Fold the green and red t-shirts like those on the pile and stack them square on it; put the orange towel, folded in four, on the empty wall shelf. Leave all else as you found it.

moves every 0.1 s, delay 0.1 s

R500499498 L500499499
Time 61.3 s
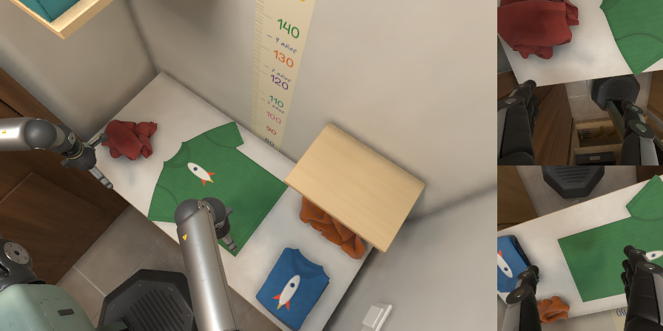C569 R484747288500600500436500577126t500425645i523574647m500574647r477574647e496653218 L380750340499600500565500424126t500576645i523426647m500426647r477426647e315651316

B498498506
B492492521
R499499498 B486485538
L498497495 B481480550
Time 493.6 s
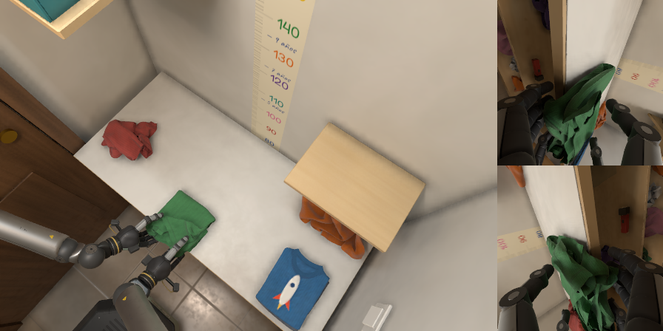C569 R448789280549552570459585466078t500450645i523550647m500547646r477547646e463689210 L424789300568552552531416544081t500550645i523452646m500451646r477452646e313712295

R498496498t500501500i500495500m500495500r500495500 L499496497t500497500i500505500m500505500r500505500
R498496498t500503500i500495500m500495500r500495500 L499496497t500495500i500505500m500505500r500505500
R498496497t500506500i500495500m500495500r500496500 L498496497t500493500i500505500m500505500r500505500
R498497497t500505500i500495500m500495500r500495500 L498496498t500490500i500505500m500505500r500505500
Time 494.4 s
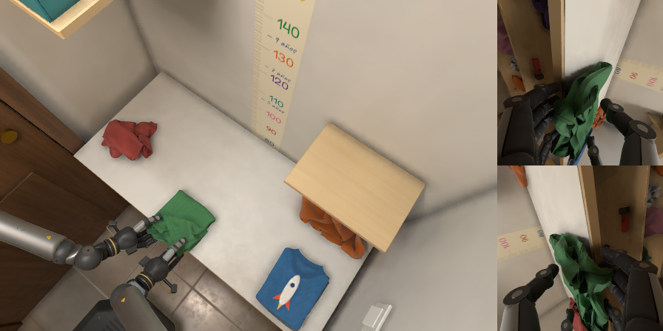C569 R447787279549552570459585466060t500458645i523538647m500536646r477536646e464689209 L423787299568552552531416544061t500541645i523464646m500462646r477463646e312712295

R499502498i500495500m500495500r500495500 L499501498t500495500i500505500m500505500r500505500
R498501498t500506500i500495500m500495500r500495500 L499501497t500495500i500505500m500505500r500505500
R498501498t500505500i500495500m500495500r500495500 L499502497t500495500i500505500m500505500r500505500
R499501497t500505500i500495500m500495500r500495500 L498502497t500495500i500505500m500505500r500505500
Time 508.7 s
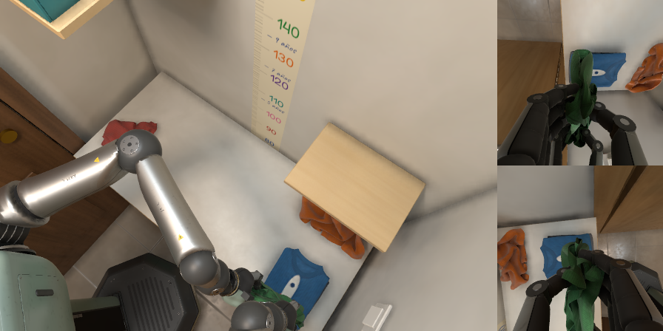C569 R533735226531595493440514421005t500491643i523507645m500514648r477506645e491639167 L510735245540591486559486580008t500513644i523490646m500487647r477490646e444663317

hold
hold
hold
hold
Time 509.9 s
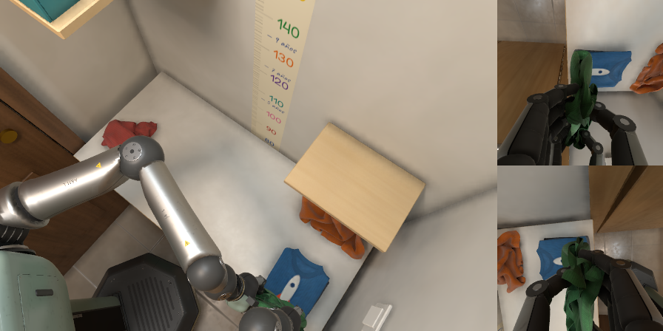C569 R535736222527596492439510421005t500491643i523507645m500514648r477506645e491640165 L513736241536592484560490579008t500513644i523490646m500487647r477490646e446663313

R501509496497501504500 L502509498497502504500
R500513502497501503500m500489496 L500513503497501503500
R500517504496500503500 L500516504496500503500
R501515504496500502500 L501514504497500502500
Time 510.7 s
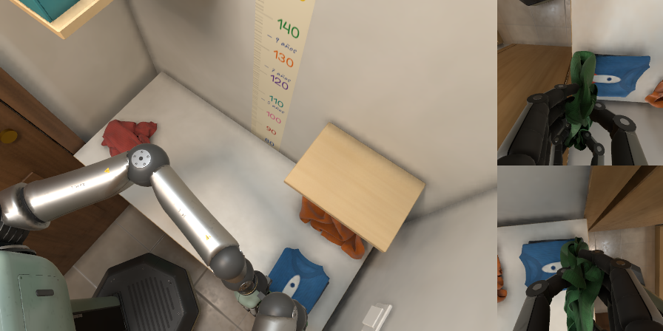C569 R539747222517597483437498422005t500491643i523507645m500514648r477506645e493647175 L516747242526593476563503578008t500513644i523490646m500487647r477490646e447671312

R507506512498500501500 L507505512498500501500
R508505514498500501500 L509504514498500501500
R510504515498500502500 L510504515498501502500
R512503516498501502500 L512503517498501502500
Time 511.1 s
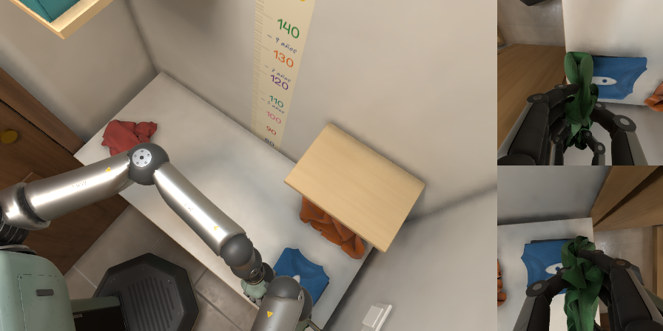C569 R542749228515597480437494422005t500491643i523507645m500514648r477506645e493651184 L520749247524593473563506577008t500513644i523490646m500487647r477490646e446673314

R512502516498501501500 L512501517498500501500
R509501513498500500500 L510500514498500501500
R506500510499500500500 L507499510
R503498505 L503499505
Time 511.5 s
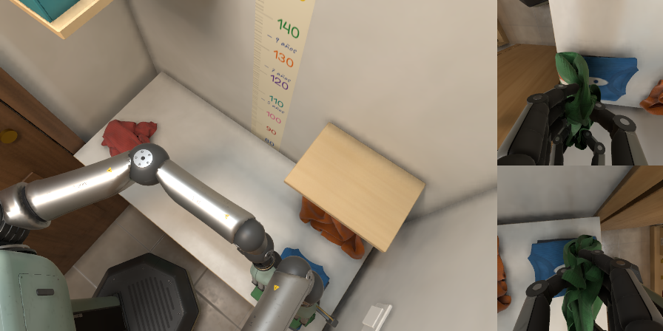C569 R548751234513596477437490423004t500491643i523507645m500514648r477506645e491656198 L525750254522593470564510576008t500513644i523490646m500487647r477490646e446673313

hold
R498499499
hold
hold
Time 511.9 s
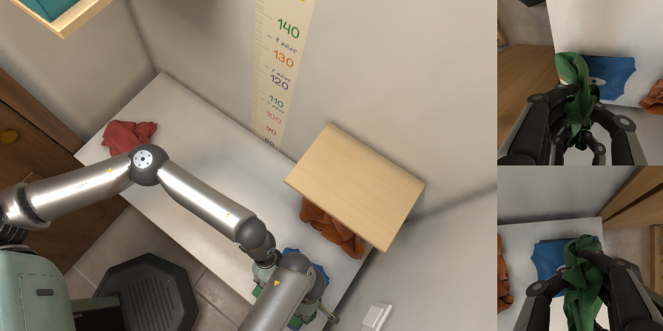C569 R549750235513596477437490423004t500491643i523507645m500514648r477506645e490657201 L526750255522593470564510576008t500513644i523490646m500487647r477490646e446673313

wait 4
R500501502 L500501502
R502504504 L502503505500500499500
R505507507501500499500 L505506508500500498500
R507508509 L506509511500499497500
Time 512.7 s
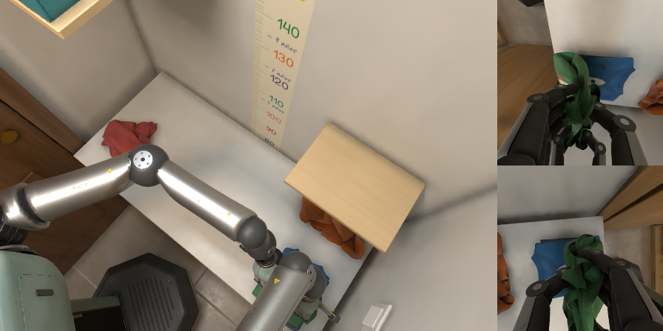C569 R549751236513597477437490423004t500491643i523507645m500514648r477506645e490659203 L527751255522593470564510576008t500513644i523490646m500487647r477490646e446674313

R506509509501500499500 L506510511500499497500
R505510510502499498500 L506510510
R505511508 L506510509501500497500
R506511507501500499500 L506511507501500497500
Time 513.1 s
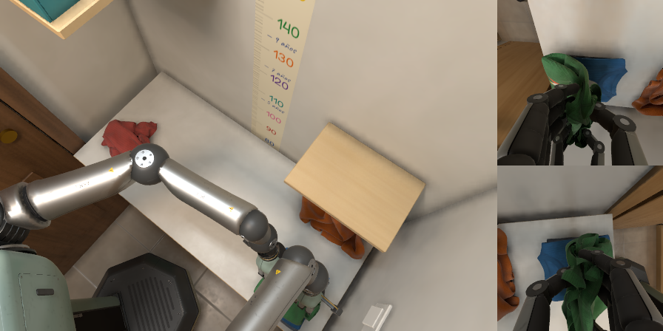C569 R553756241515597479437493423004t500491643i523507645m500514648r477506645e488664208 L530756260525592470563508577008t500513644i523490646m500487647r477490646e446676314

R505511508502500499500 L505511508500499497500
R504511508502500498500 L505511508500499497500
R503511505502500498500 L504511508501499497500
R502512505502500498500 L504512506
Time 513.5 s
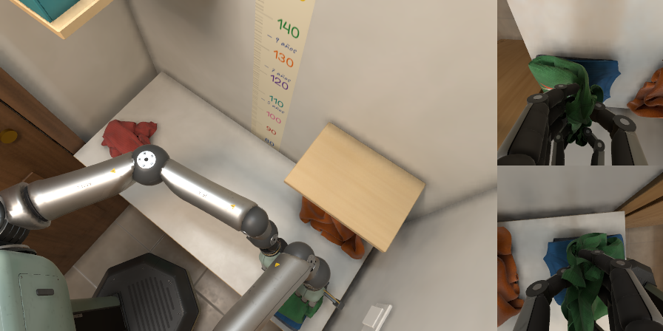C569 R556761245516597481437496422005t500491643i523507645m500514648r477506645e485672215 L533761264530591471563504577008t500513644i523490646m500487647r477490646e445680315

R503512504502500498500 L504513506502500498500
R502513504503499497500 L504512505503499497500
R501514503503499497500 L503513505503499497500
R502514503503500498500 L502514505502499498500
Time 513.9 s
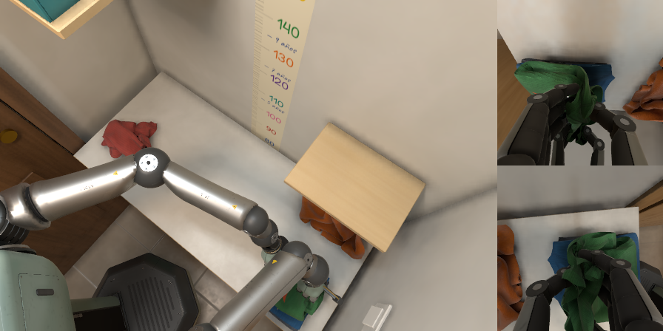C569 R559767248519597485438500422005t500491643i523507645m500514648r477506645e484678217 L536767267533591474563500578008t500513644i523490646m500487647r477490646e445683315

R501514503503500498500 L502514505502499498500
R500514503503500497500 L502514505503499498500
R500511501 L502512502502500498500
R499508500501500499500 L501508501501500498500
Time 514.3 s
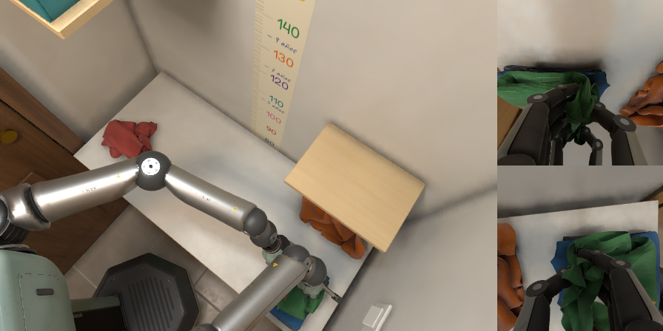C569 R561774250522597489438506422005t500491643i523507645m500514648r477506645e483683216 L537774269536591478561495579008t500513644i523490646m500487647r477490646e445686313

R498503500
R497501498501500499500 L498501501
Re503499497 Lt500495498i500502499
Lt500493497i500503499m500505498r500503499
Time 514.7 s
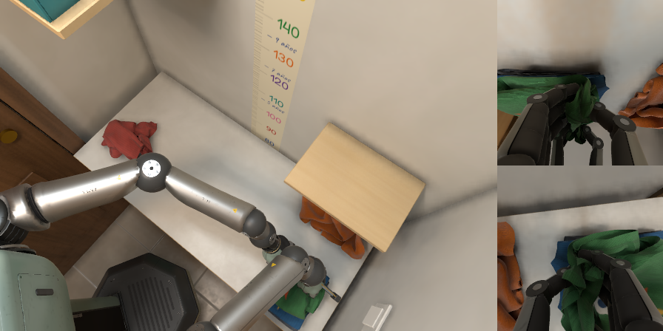C569 R561776251524597490438507422005t500491643i523507645m500513648r477506645e483685217 L538776270537590478561493579008t500513644i523490646m500487647r477491646e445687313

Lt500495498i500502499r500502499
Lt500494497i500503499
Lt500492497m500506498r500503499
hold
Lt500490496i500504499m500507498r500504499
R496498497 L499498499t500489495i500505498m500508497r500505498
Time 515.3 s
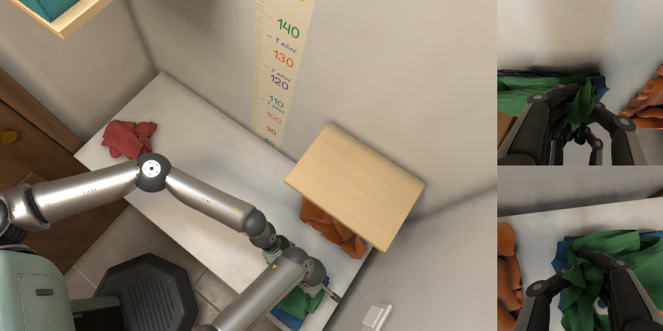C569 R561776251524597490438507422005t500491643i523507645m500513648r477506645e483685216 L538776270537590478561493579007t500512644i523490646m500487647r477491646e445688313

R496496497499500501500 L498496498500500501500
R495493495e498502504 L497493497t500490496i500504499r500504499
R494491495499500501500e502495500 L496491497499500501500t500494498i500501500m500505499r500502500
R494492492498501501500e501494498 L495493496498501501500t500496499m500504499r500501500
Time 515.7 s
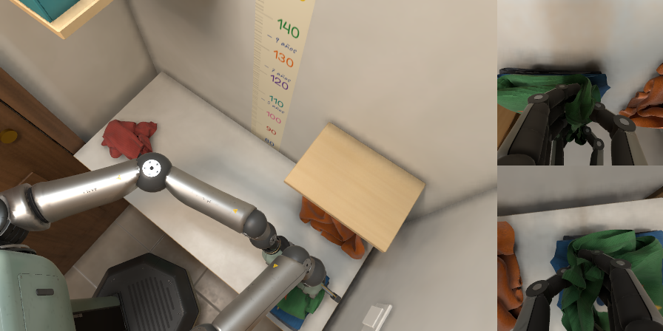C569 R560774250522597490438506422004t500491643i523507645m500513648r477506645e483684217 L537774269536591478561494579007t500512644i523492645m500487647r477491646e445687313

R492495493498500501500 L494496494498501501500
R492498491498500501500 L494497493498501501500m500505498
R491498489498501502500 L493497491498501502500
R491499490498501502500e498508503 L493499492498500502500
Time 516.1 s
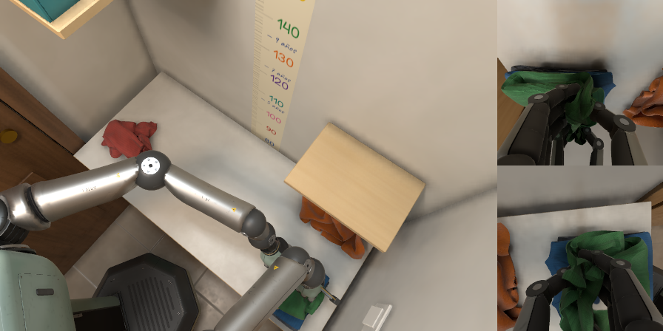C569 R558773247520597486438502422004t500491643i523507645m500513648r477506645e485680214 L535773267534591475563498578008t500513645i523491646m500487647r477491646e445686314

R492499492498500502500e495512506 L494500493498500502500
R494502494498500501500e494510508 L495502496e502500497
R496503497 L497504498499501500500
R496505498 L499504499
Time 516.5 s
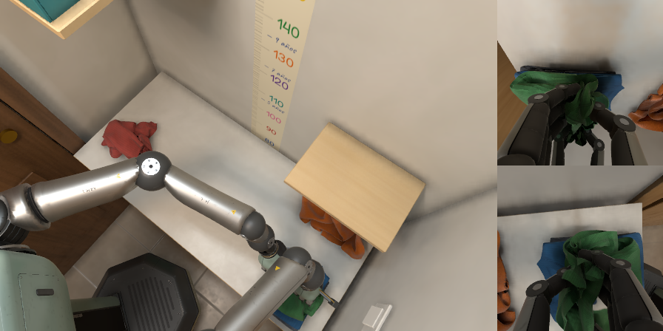C569 R557774245518597484438499422005t500491643i523507645m500514648r477506645e485681214 L534774264532591473563501578008t500513645i523491646m500487647r477491646e445686314

R496506497 L498505500
L498504500
Lt500494498m500506498r500503499
R497500498 Lt500492497i500502499m500507498
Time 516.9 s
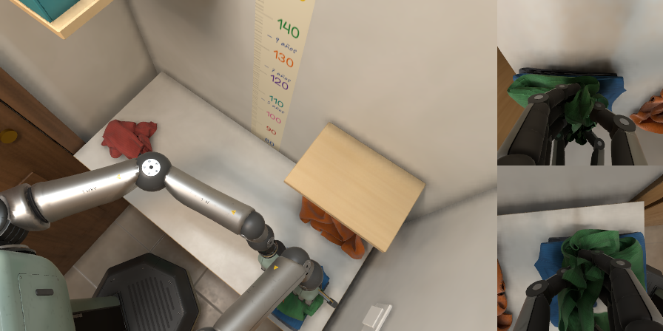C569 R557775245518597484438499422005t500491643i523507645m500514648r477505645e484683215 L533775264532590472563501578008t500513645i523491646m500487647r477491646e445687314

Lt500491496i500503499r500504498
Lt500490496m500508497r500504498
Lt500490496i500503499m500509497r500505498
Lt500489495i500504499
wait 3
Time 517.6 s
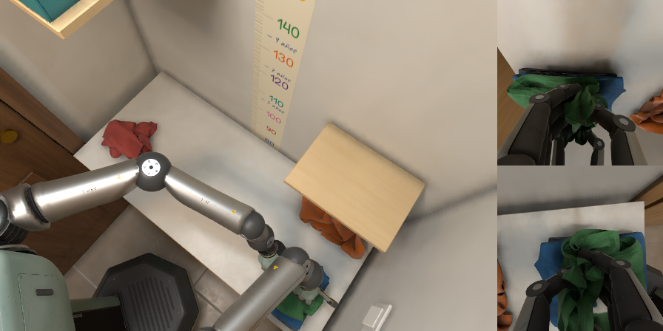C569 R557775245518597484438499422005t500491643i523507645m500514648r477505645e484683215 L533775264532590472563501578007t500512644i523493645m500487647r477492646e445687314

hold
hold
R498499499 L500500501
R500499501501500499500 L502499503501499499500
R502499504502500498500 L503499505502499499500
